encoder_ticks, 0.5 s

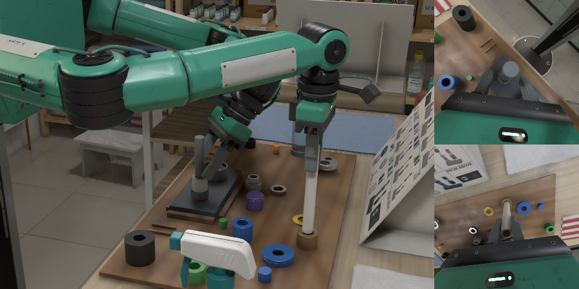R joints 88 20 -82 62 -96 95 46, 749 -138 185, 0 0 -100, -8 -100 0, 19. L joints 72 18 -79 86 106 -86 103, 515 -50 104, -46 -34 -82, -60 80 0, 58. Torso joints 693. Base. Camera 859 -1105 619, -26 88 -39, 96 29 1
3050,2273,1117,2749,961,3133,2571,19,2871,2250,1145,3032,3259,1075,3224,58,693,0,0,2048

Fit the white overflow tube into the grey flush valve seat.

3100,2276,1144,2853,1006,3202,2630,0,2880,2389,1178,3024,3279,1090,3247,58,692,0,0,2048
